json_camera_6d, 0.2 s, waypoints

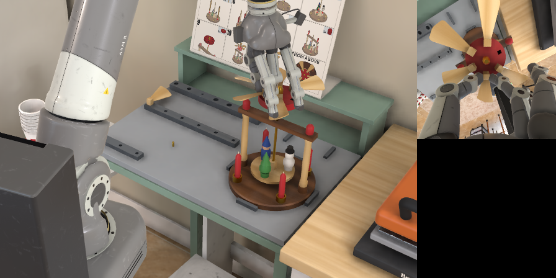R 122 -113 1503, 7 85 52, 41 45 -79, 9, tips 0 -18 175, 30 95 176, 0 14 178, -30 95 176. Camera 1095, 2 -81 -59
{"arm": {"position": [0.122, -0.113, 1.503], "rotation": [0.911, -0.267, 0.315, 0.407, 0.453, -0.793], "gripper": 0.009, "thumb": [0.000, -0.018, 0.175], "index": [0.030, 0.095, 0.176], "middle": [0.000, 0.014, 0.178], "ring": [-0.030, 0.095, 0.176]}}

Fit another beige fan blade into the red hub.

{"arm": {"position": [0.122, -0.111, 1.505], "rotation": [0.910, -0.267, 0.316, 0.407, 0.447, -0.796], "gripper": 0.000, "thumb": [0.000, -0.012, 0.173], "index": [0.030, 0.096, 0.176], "middle": [0.000, 0.004, 0.174], "ring": [-0.030, 0.095, 0.176]}}
